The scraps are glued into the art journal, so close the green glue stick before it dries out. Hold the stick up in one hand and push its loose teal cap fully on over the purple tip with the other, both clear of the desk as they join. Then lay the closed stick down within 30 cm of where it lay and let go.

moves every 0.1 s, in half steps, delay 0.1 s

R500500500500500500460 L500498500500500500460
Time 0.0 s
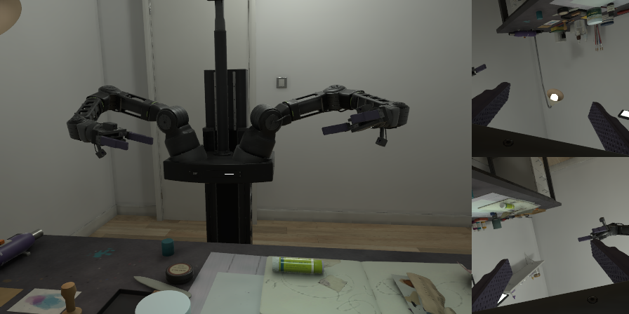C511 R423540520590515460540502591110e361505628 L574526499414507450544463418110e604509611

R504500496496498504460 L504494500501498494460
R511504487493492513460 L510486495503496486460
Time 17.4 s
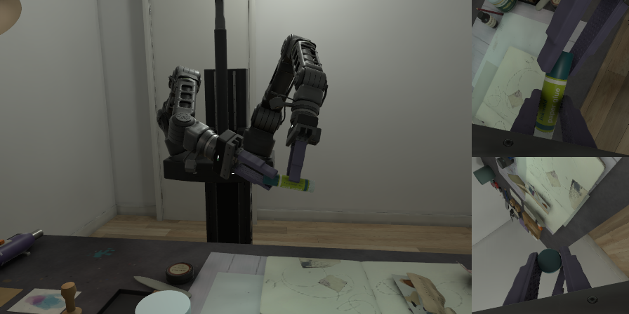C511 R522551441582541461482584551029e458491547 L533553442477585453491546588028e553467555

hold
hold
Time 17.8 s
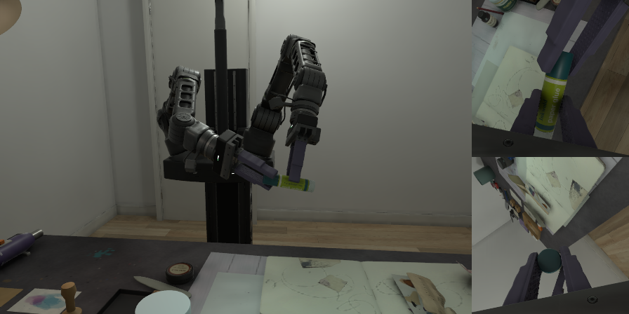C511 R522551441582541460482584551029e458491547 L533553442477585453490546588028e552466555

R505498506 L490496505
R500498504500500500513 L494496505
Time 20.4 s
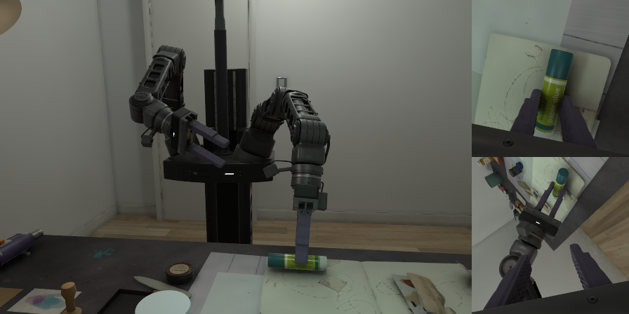C511 R494538454582541460482585550056e444472558 L533587412488591461513540591028e540510522

hold
hold
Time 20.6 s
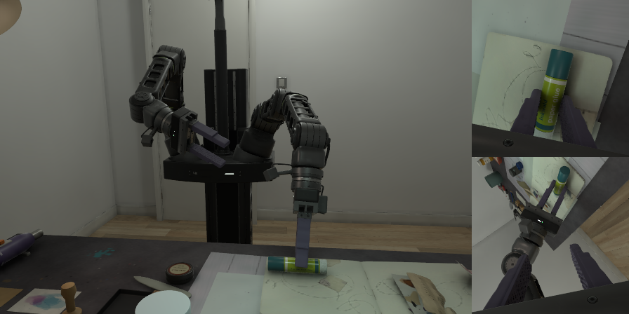C511 R494538455582541460482585550056e444472558 L533589412488591461513540591028e540511522

hold
L498496502500500500510
L498496502500500500506
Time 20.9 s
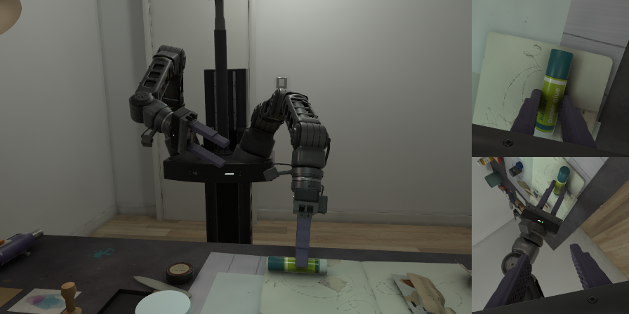C511 R494538454582541460482585550056e444472558 L533589412488591461513540591028e540511522

hold
hold
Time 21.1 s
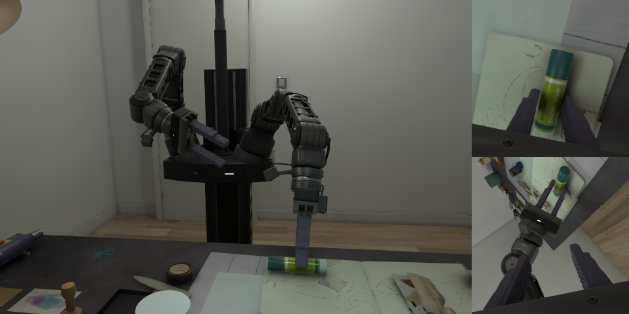C511 R494538454582541460482585550056e444472558 L533588412488591461513540591037e540511522

hold
hold
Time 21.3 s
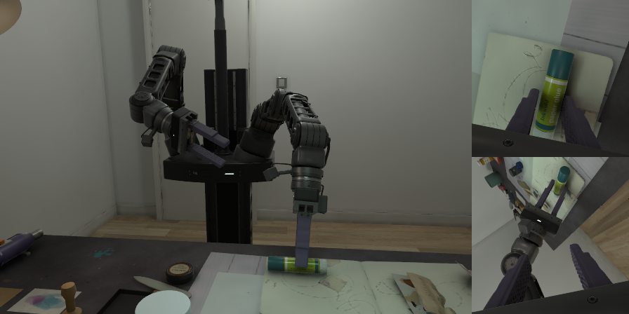C511 R494538455582541460482585550056e444472558 L533588412488591461513540591034e540511522

L503480510
L504460520500500500504
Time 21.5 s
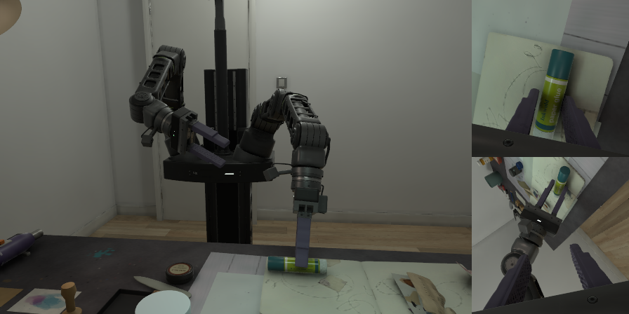C511 R494538454582541460482584550056e444472558 L533588412488591461513540591034e540511522

L507434527
L507418533500500500512
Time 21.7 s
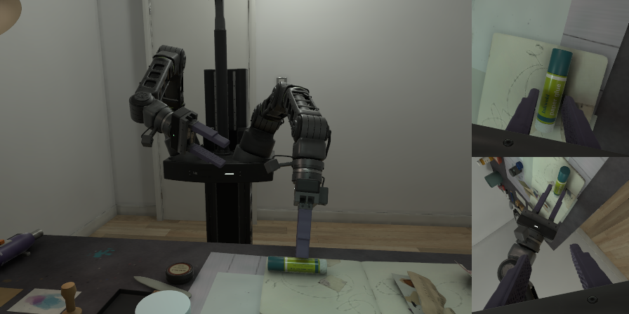C511 R494538454582541460482585550056e444472558 L534583414488591461513540591034e541506524

L507410533
L507416531500500500510
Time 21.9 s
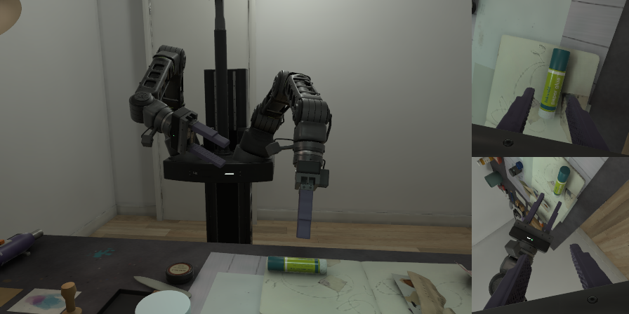C511 R494538455582541460482585550056e444472558 L535573418488591460513541590046e543497527

L504436524
L502456516
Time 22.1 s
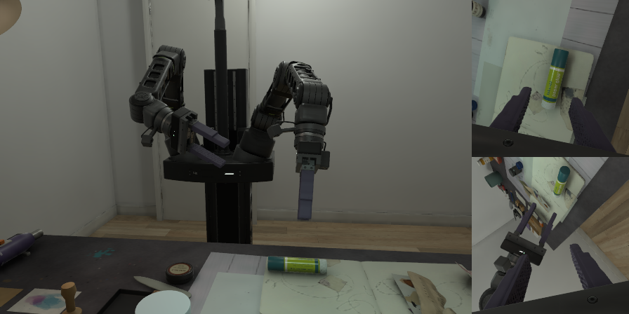C511 R494538455582541460482585550056e444472558 L536564420488591460513541590056e544490531

L501478508
hold
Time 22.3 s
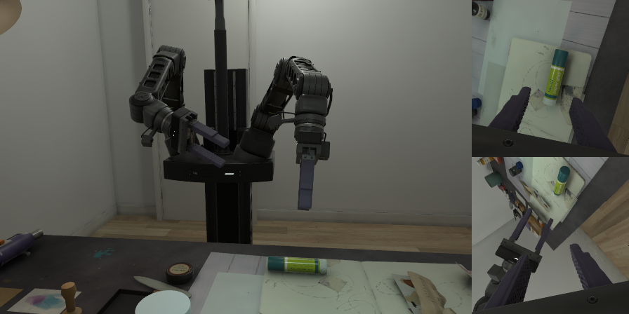C511 R494538455582541460482584550056e444472558 L536561422488591460513541590056e544487533

hold
hold
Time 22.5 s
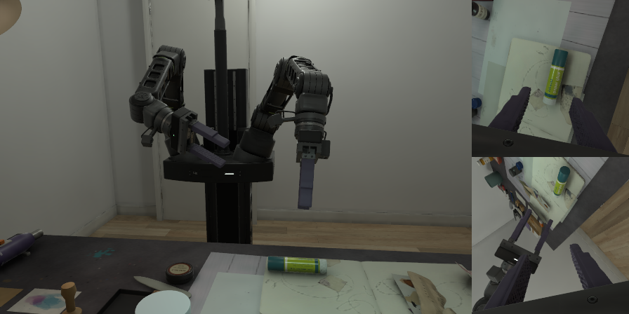C511 R494538454582541460482584550056e444472558 L536561422488591461513541590056e544487533

L498496502
hold
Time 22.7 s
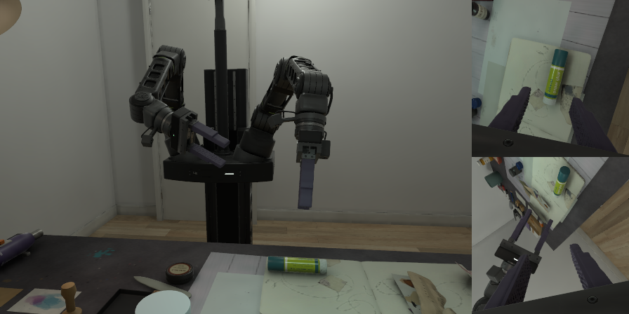C511 R494538454582541460482584550056e444472558 L536561422488591461513541590056e544487533

hold
hold
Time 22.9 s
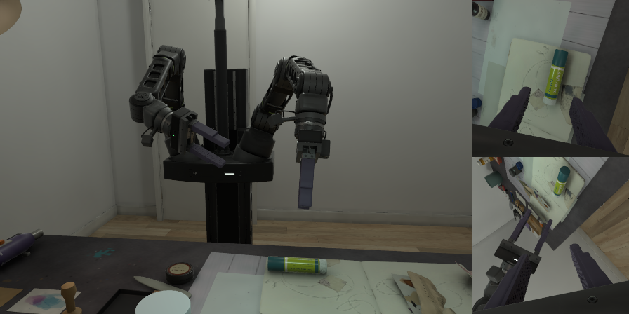C511 R494538455582541460482585550056e444472558 L536561422488591461513541590056e544487533

hold
hold
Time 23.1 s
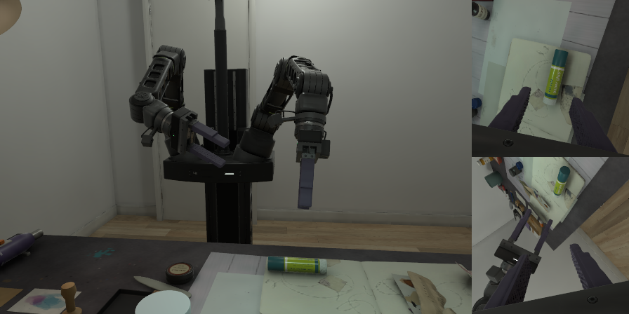C511 R494538455582541460482585550056e444472558 L536561422488591461513541590056e544487533

done
